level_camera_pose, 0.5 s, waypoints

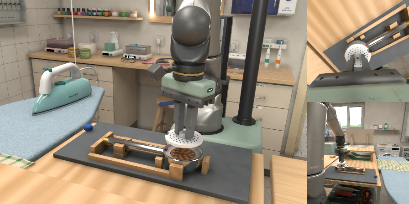R 75 258 555, 0 100 0, -69 0 72, 20. Camera 1240, 1 33 94, 100 -2 0
R519564389500600500431500572020

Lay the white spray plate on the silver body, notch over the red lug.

R519566388500600500432500573016
